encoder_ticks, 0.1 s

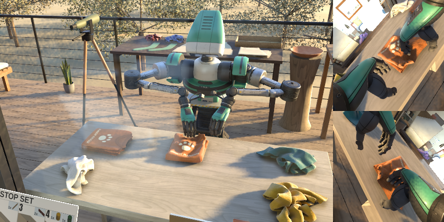R joints 102 44 -97 131 51 -67 66, 433 -12 841, 1 0 -100, 87 50 0, 58, tips 15 11 124, 21 83 125, 4 83 125, -13 84 122, -28 86 109. L joints 82 69 -72 140 54 -68 52, 441 129 871, 4 -2 -100, -92 38 -4, 52, tips 15 -13 125, 21 -80 125, 4 -80 126, -13 -81 121, -27 -83 109. Torso joints 167. Base. Camera 1914 356 1733, -85 -29 -45, -31 95 -4
3210,2544,944,3538,2623,1287,2803,58,15,11,124,21,83,125,4,83,125,-13,84,122,-28,86,109,2977,2830,1233,3638,2664,1272,2636,52,15,-13,125,21,-80,125,4,-80,126,-13,-81,121,-27,-83,109,167,0,0,2048

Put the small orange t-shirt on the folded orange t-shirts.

3209,2554,938,3592,2604,1260,2842,58,15,11,124,21,83,125,4,83,125,-13,84,122,-28,86,109,2975,2822,1231,3642,2644,1262,2657,52,15,-13,125,21,-81,125,4,-80,126,-13,-81,121,-27,-83,109,167,0,0,2048
